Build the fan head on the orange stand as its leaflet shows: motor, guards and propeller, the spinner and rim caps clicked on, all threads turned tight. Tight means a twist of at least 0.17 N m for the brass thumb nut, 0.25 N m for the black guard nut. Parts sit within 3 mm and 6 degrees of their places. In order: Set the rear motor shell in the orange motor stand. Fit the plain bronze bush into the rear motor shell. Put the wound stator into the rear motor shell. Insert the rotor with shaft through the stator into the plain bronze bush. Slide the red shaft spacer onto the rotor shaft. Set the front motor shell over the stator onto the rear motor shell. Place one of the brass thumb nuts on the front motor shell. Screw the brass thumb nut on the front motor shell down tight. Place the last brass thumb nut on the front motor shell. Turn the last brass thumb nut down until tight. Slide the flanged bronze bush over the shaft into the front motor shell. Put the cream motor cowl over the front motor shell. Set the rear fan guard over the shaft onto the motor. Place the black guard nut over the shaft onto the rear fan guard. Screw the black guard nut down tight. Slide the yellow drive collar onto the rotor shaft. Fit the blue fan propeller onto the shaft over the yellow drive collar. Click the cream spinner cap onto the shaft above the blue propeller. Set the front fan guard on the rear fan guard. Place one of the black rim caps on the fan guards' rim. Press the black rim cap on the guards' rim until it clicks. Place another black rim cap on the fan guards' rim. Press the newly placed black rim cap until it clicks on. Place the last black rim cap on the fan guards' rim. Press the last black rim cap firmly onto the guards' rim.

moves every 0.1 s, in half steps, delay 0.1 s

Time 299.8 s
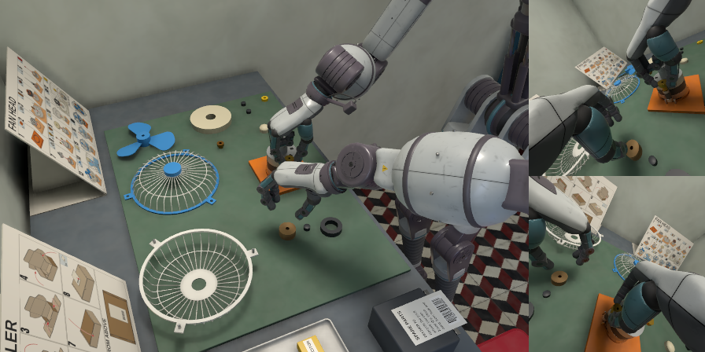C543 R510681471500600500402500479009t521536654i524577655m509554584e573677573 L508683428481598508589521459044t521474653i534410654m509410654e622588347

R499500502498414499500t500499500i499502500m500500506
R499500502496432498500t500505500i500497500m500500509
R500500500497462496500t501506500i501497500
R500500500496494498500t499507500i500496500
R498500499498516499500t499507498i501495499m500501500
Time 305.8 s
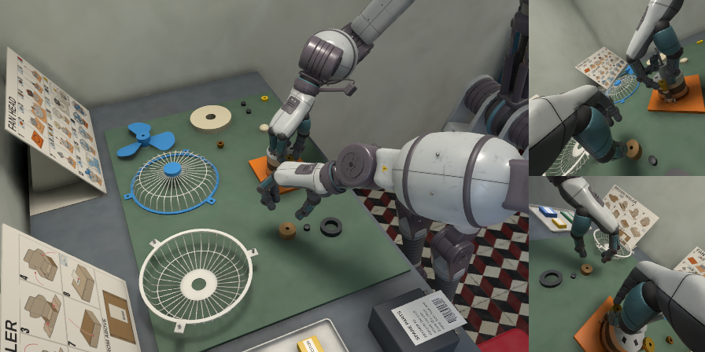C543 R510681471500600499421500439005t523539653i524574653m509554586e564668590 L508683428481598508589521459044t521474653i534410654m509410654e622588347

R500500500502580501500t500509497i501493498
R500500500502584501500t500512497i501490498m500500496e537538402
R502498501502566501500t501515496i502487496m500500497
Rt502517495i503484495m500501497
R502500501504508502500t502520494i503482493
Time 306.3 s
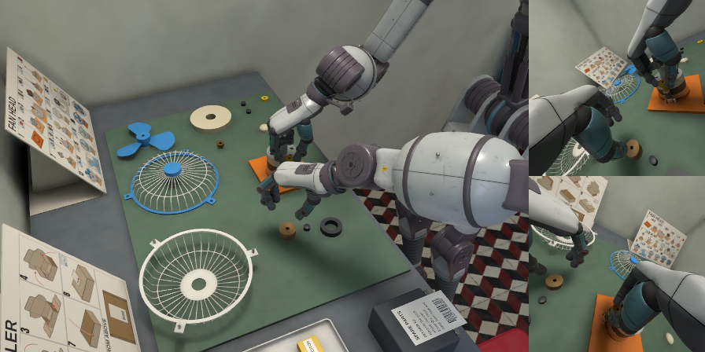C543 R510681471501600498400500496006t522538653i524575654m509554580e574677571 L508683428481598508589521459044t521474653i534410654m509410654e622588347

Rt502512496i502489496m500501498
Rt502514496i502488496
Rt502516495i502486495
R500498500501502498500t500508498i500493498m500500501
R500498500501504498500t499500500i499500500m500500501
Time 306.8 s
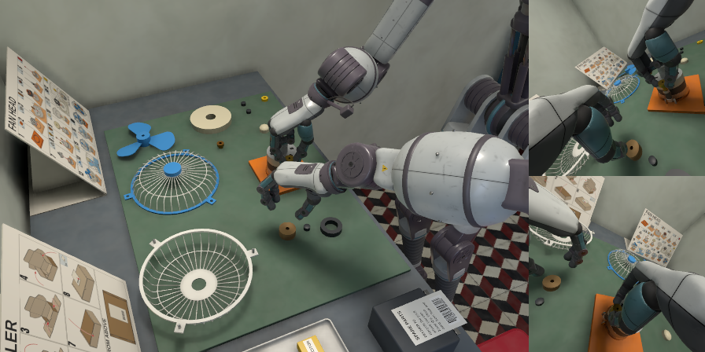C543 R510681471500600499400500497006t522539653i525575654m509556578e574678569 L508683428481598508589521459044t521474653i534410654m509410654e622588347

R500498500500496500500t500499500
R500500500500480500500t500499500i501500500
R499500502500458500500i501500500
R500500500498434499500t500499500i500501500e468470581
R499500502498420499500t500497500i500503500
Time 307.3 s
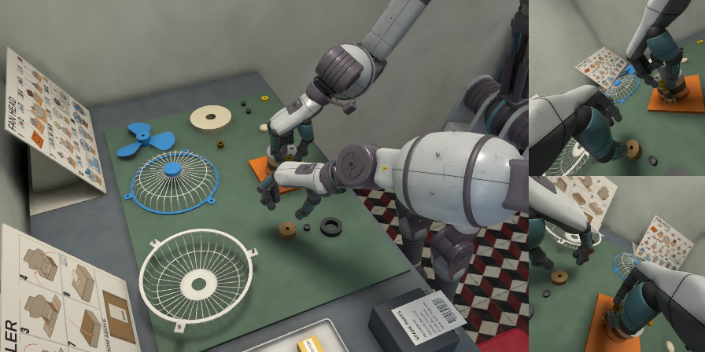C543 R510681471500600500402500479009t522536653i525576654m509556579e572676573 L508683428481598508589521459044t521474653i534410654m509410654e622588347

R497500501498414499500t499499500i499502500m500499503
R497500501496432498500i500498500m500499514
R500498500496462498500t499504500i499498500m500499513
R500500500496494498500t500512497i501491497m500500506
R500500500498518499500t500522494i502483494m500500497
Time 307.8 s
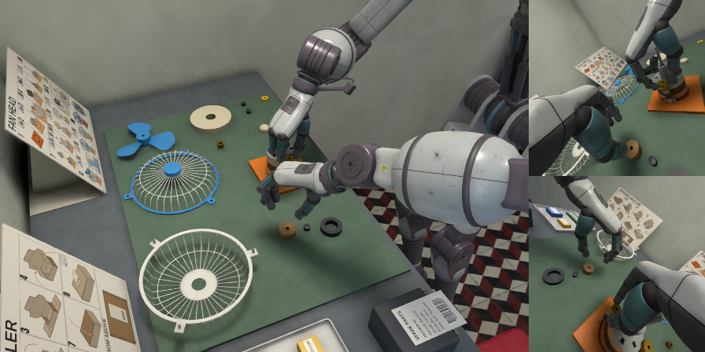C543 R510681471500600501427500432010t523535653i524577654m509554591e562667591 L508683429481598508589521459044t521474653i534410654m509410654e622588347

R500500500498542499500t501526492i504478492
R500500500500566500500t501521494i503482494m500500496
R500500500500580500500t502522493i503481493m500500496e540542412
R500500500502586501500t503523493
R500498500504568502500t502511497i501490497m500500499
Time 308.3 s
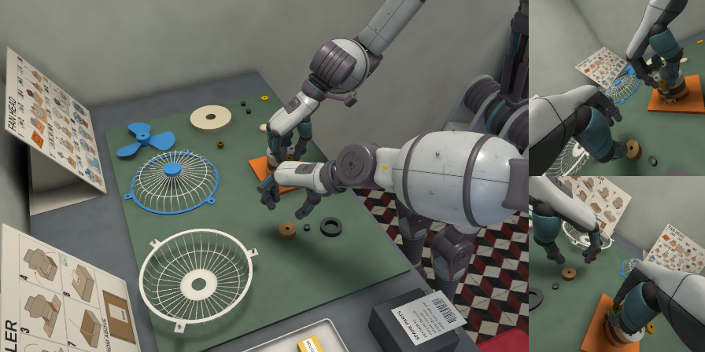C543 R509681471501600498403501475005t520538653i524574654m509554585e570674579 L508682428481598508589521459044t521474653i534410654m509410654e622588347

R501498498504538502500t501500500i501500500m500500502
R500500500504506502500t501499500
R502500501502482501500t501499500i501500500m500500502
R499500502500456500500t501499500i500500499e477480556
R500500500500434500500t500499500i499501500
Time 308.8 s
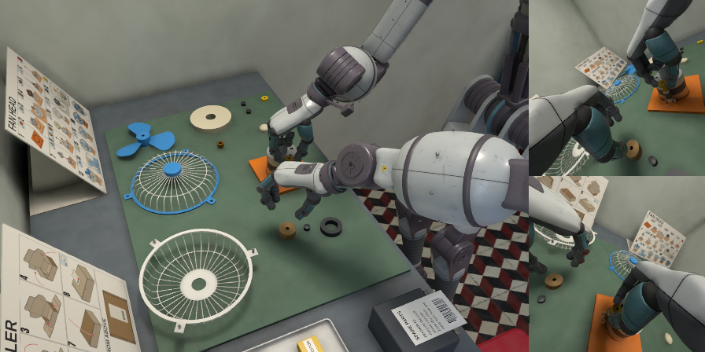C543 R510681471500600499401500490008t521536653i525577654m509554587e574677570 L508682428481598508589521459044t521474653i534410654m509410654e622588347

R500500500500420500500t500498500i499501500
R500500500498414499500t501500500i498505501m500500504
R499500502496432498500i499501501m500500506
R499498502496462498500i500498501
R500500500496494498500t499500500
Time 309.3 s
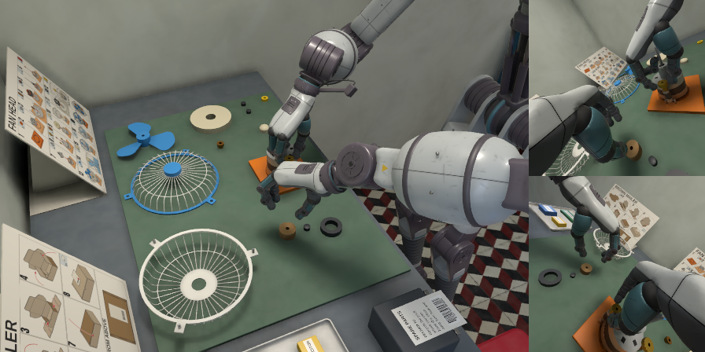C543 R509681471499600501425500434012t523535653i523580655m509554591e563668589 L508682429481598508589521459044t521474653i534410654m509410654e622588347

R498500499496516498500t499506499i501495499
R500500500498542499500t499516496i502487495m500500497
R500500500500566500500t502525493i504479492m500499496e533538434
R501500498502582501500t502527492i504478492
R501498498502586501500m500500496
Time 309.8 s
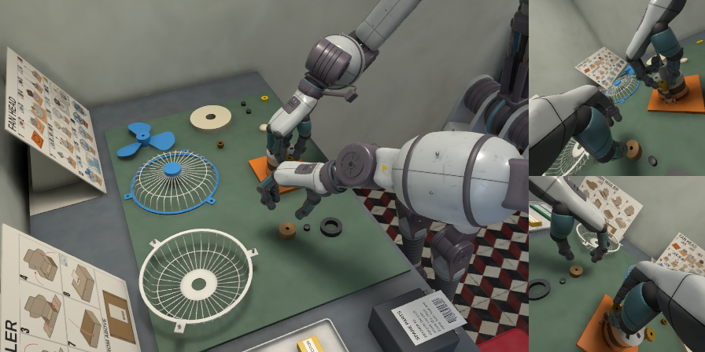C543 R509681471501600499408500461006t521537653i525574654m509554590e568672584 L508683429481598508589521459044t521474653i534410654m509410654e622588347

R501498498502566501500t503525492m500500496
R501498498504534502500m500500496
Rt506523493i502480492m500500496
Rt506518494i501484494m500500496
Rt506512497i500491497m500500496
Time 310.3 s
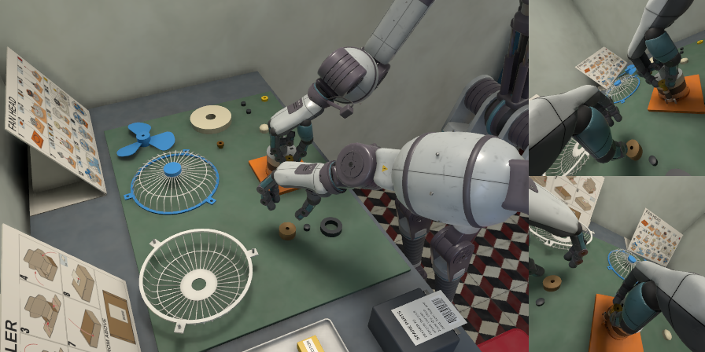C543 R510681471500600499400500497005t519538653i525574654m509554584e574678569 L508682428481598508589521459044t521474653i534410654m509410654e622588347

Rt505508498i500494498m500500496
Rt503506499i501495499m500500498
R500498500500502500500t500502500i501498500m500500501
Rt498500500i500499500
R498500499500490500500t499500499i500499499m500500502e492492516
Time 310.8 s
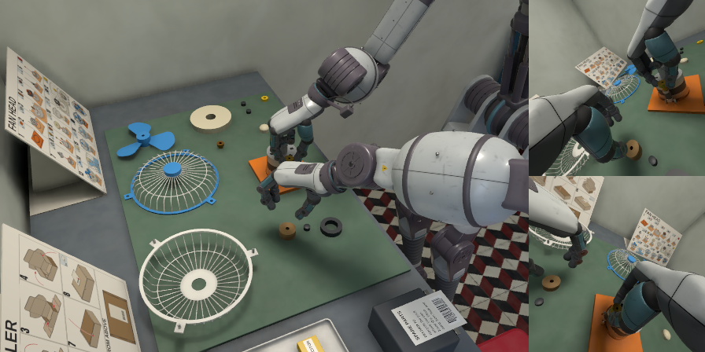C543 R510681471500600500400500498007t521537653i524576655m509554580e574678569 L508682428481598508589521459044t521474653i534410654m509410654e622588347

R498500499500470500500t499500499i500500499e483486541
R499500502500446500500t500499500m500500501
R501502503499426497500t500498500i500504500
R499500502499416497500t500496500i499504500
R499500502496420498500t501503500i499503501m499501511
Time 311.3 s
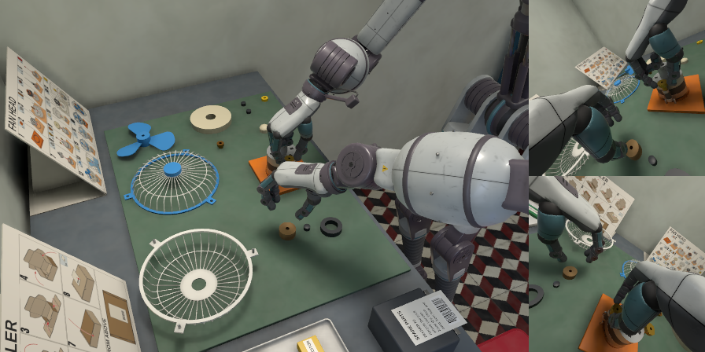C543 R509681471500600501409500458011t520535653i524578654m509554582e569673580 L508682428481598508589521459044t521474653i534410654m509410654e622588347

R500500500496446498500t501506500i499503501
Rt501506500
R498500499496506498500t499506500e502500501
R497500501498530499500t499507498i501492498m501500500
R497500501500556500500t500517495i502483495m500500496
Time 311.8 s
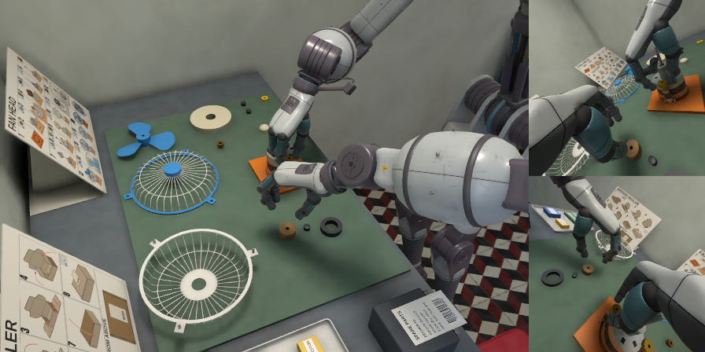C543 R509681471500600500423500436012t522536654i523582655m508555593e563667590 L508682428481598508589521459044t521474653i534410654m509410654e622588347

R500500500500574500500t502525491i504476492
R501500498502584501500t502526491i503479493m500500496
R500500500502580501500t502517495i502486496
R498498499504554502500t502504499i501496499m500500501
Rt502498501i500501500m500500502
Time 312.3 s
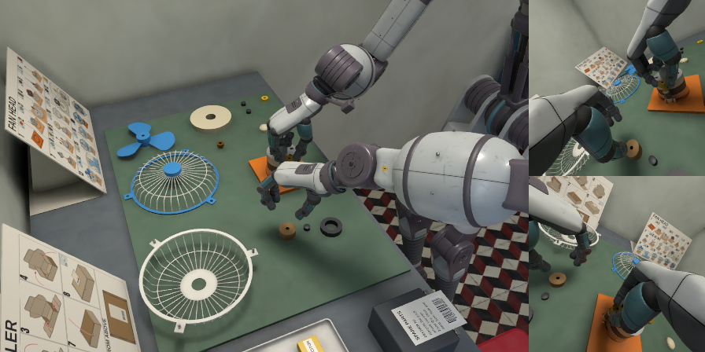C543 R510681471501600498400501493006t519539653i524576654m509555588e573677572 L508682428481598508589521459044t521474653i534410654m509410654e622588347

R500500500502494501500t502498500e488494510
R500500500502472501500i500501500m500500501
R500500500500446500500t501499500i500501500
R500500500500424500500t500498500i499502500
R499500502498416499500t500498500
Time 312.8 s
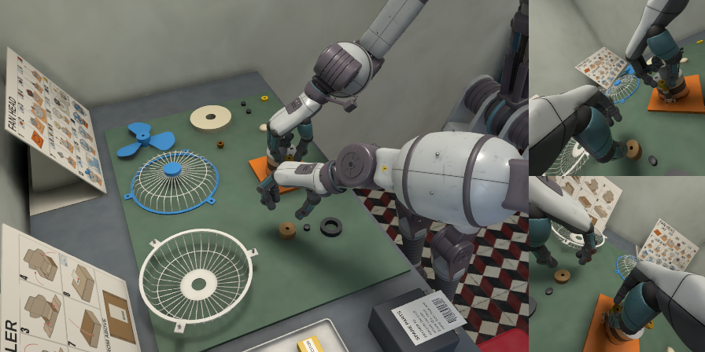C543 R509681471500600500404500472010t521535653i524577654m509555590e571675575 L508683428481598508589521459044t521474653i534410654m509410654e622588347

R499500502496422498500t500501500i499501501m500500503
R499500502496446498500i500498501
Rt500501500m500500502
R500500500498506499500t499505499
R500500500498530499500t499514497i502490497m500500497e516516479
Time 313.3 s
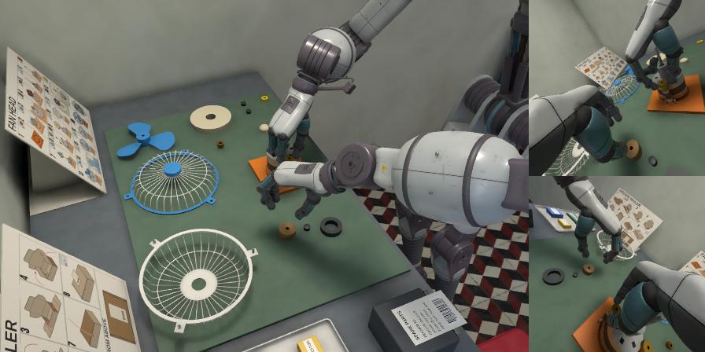C543 R509681471500600500426500432011t523534654i523577655m509554593e562667591 L508683428481598508589521459044t521474653i534410654m509410654e622588347

R500502500498554499500t500523494i503482494m500499496
R500500500500574500500t502527491i504477491
R500500500502584501500m500500496
R501500498502580501500m500500496
R501498498504550502500t504524492m500500496
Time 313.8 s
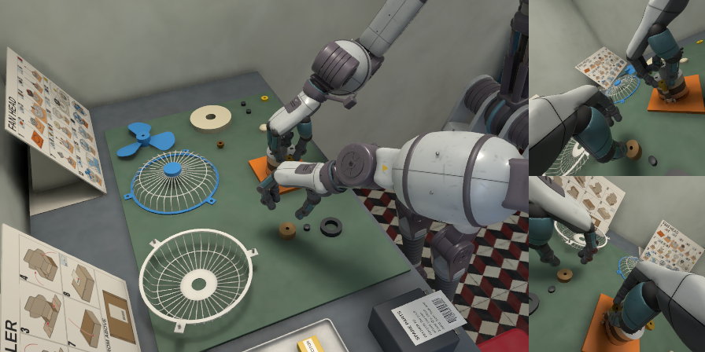C543 R510681471501600498402501482005t521539653i524574654m509554588e571675577 L508683428481598508589521459044t521474653i534410654m509410654e622588347

R500498500504520502500i503480492m500500496
Rt505522493i503481493m500500496
Rt505521494m500500496
Rt503515496i502487496m500500498
R498500499500504500500t500504499i500496499m500500501
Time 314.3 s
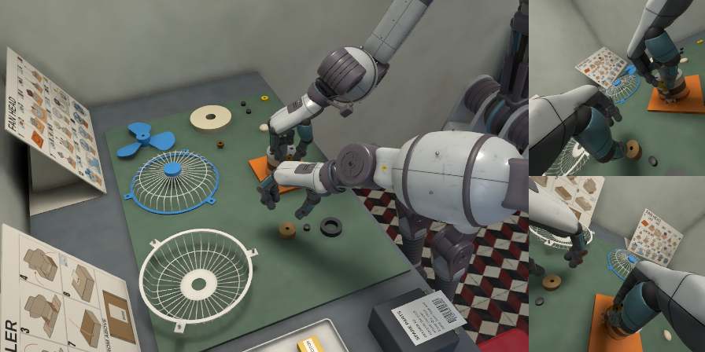C543 R510681471500600499400500497005t521539653i524575654m509554581e574678569 L508682429481598508589521459044t521474653i534410654m509410654e622588347

Rt499500500i500501500m500500503
R500500500500490500500t499500500e490494515
R500500500500470500500t500500499i500501500e481486540
R498500499500444500500t501499500
R500502500500426500500t500497500i499503500
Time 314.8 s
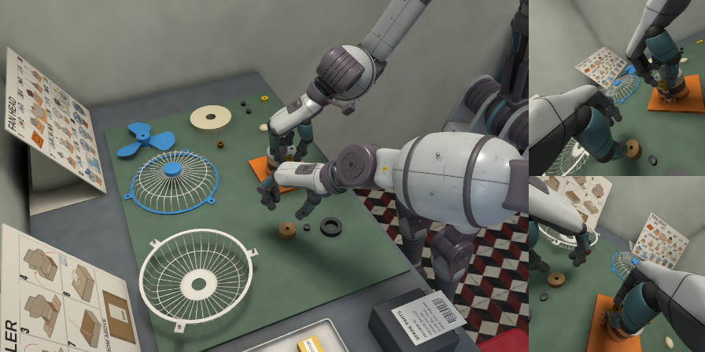C543 R510681471500600500401500485009t520536653i524577655m509554584e572677572 L508683428481598508589521459044t521474653i534410654m509410654e622588347

R499502502498416499500t500496500i499504500
R499500502497420496500t501501500i500499500m500500509
R499498502496446498500t501505499
Rt502514497i502489497m500500504
R500502500498506499500t500523494i503482494m500500497
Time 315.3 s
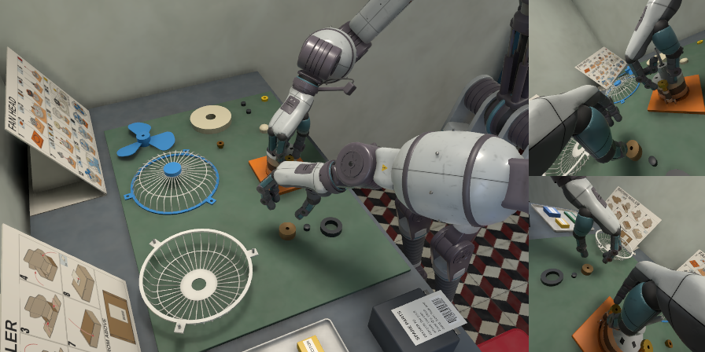C543 R509681471500600501426500432011t523534653i524577655m509554592e562667590 L508682429481598508589521459044t521474653i534410654m509410654e622588347

R498500499498530499500t501527492i504478492
R498500499498556499500m500500496e529532450
R498500499500574500500t502525492m500500496
R497500501502584501500m500500496
R499500502502580501500t502518495i501487495m500500498
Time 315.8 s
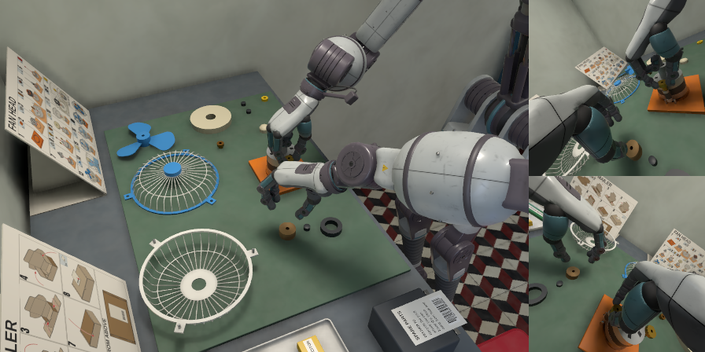C543 R510681471501600499406500467004t521538653i525573654m509554586e568672582 L508682428481598508589521459044t521474653i534410654m509410654e622588347

R499500502502554501500t501505499i500496499m500500501
Rt500499500i500501500m500500503
R499498502504494502500t501498500
R501500503502470501500i500501500
R500500500500444500500t500499500e471474571
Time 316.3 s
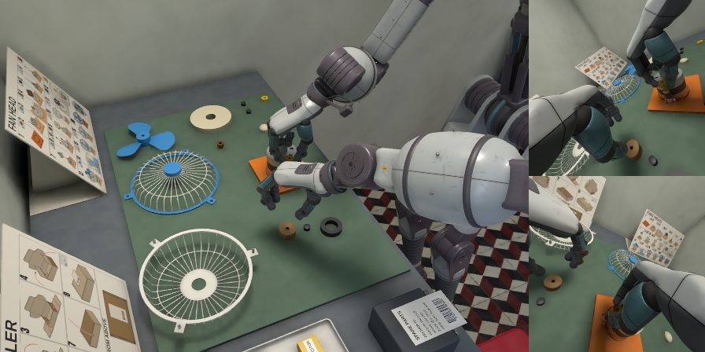C543 R509681471500600499400500493008t521536653i525575654m509554587e573677569 L508682428481598508589521459044t521474653i534410654m509410654e622588347

R500500500500426500500t500497500i500503500
R499500502500416500500t499497500
R501502503498420499500t500501500i499502501m500500506
R500500500496446498500i499499501
hold
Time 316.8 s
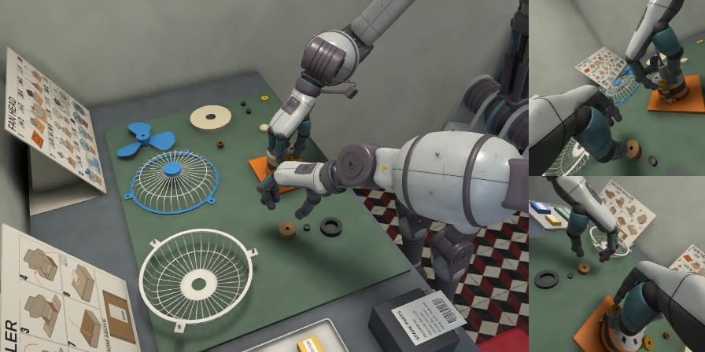C543 R509681471499600501424500436012t522533653i524578655m509554591e564668588 L508683429481598508589521459044t521474653i534410654m509410654e622588347

R500500500496506498500t499508499i500496499m500501501
R500500500498528499500t500518496i502487496m500500497
R500500500498554499500t501527492i503478492m500499496
R500500500500576500500t502526491i504477491m500499496e539542423
R500500500502586501500t503526491m500500496
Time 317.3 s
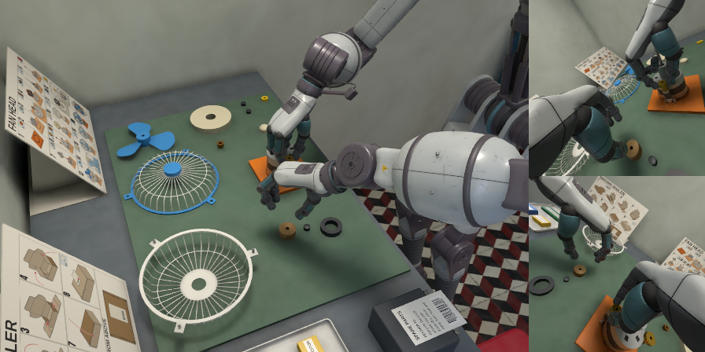C543 R509681471501600499411500454005t521538653i524574654m509553590e566670586 L508683428481598508589521459044t521474653i534410654m509410654e622588347

R500498500502580501500m500500496
R501498498502550501500t505525492m500500496
Rt507524492i502479492m500500496
Rt508523493i502480493m500500496
Rt508520494i502483494m500500496
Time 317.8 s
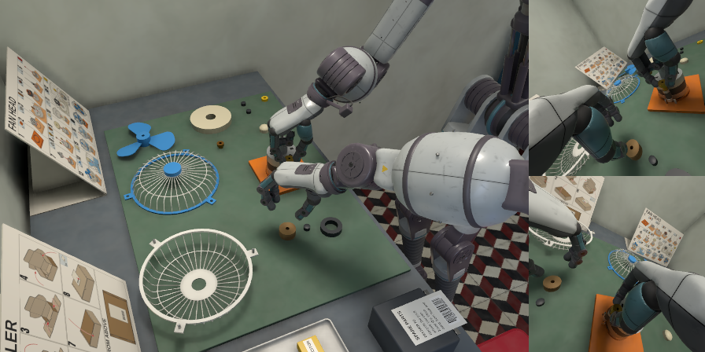C543 R509681471500600499400500497005t519539653i525574654m509554584e574677570 L508683428481598508589521459044t521474653i534410654m509410654e622588347

Rt504512497i501490497m500500498
R500500500502504501500t500504499i500497499m500500501
Rt499500500i500500499m500500503
R500500500501490498500t499500500
R500500500501470498500t499500500i500500499
